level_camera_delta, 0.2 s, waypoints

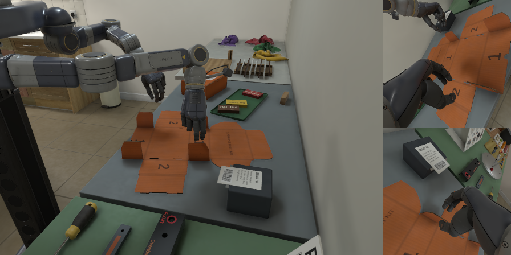R 22 422 736, 1 99 15, -4 15 -99, 27, tips 15 26 124, 24 68 125, 6 68 125, -10 40 66, -22 39 59. L -154 412 1008, 15 99 4, -68 7 73, 28, tips 15 -25 124, 24 -68 125, 6 -68 126, -10 -40 66, -21 -39 60. Base. Camera 539, 0 48 88, 100 1 0

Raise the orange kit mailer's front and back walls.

R503505502496499500501t500499500i500500500m500500500r500500500l500500500 L473509492502534492500t500500500i500500500m500500500r499500500l500500500 B500500500
